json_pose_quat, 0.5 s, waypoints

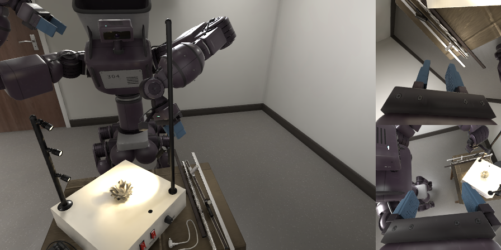R 447 -184 538, 3 78 -63, 100 -2 2, 94. L 726 198 220, 19 41 -89, -81 -44 -38, 36. Camera 1383 107 599, -87 17 -46, 20 98 0
{"right": {"position": [0.447, -0.184, 0.538], "rotation": [0.295, -0.642, -0.635, -0.313], "gripper": 0.094}, "left": {"position": [0.726, 0.198, 0.220], "rotation": [0.235, -0.848, 0.474, 0.017], "gripper": 0.036}}

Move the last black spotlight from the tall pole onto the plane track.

{"right": {"position": [0.448, -0.184, 0.538], "rotation": [0.295, -0.642, -0.634, -0.313]}, "left": {"position": [0.774, 0.136, 0.250], "rotation": [0.339, -0.678, 0.629, 0.176]}}
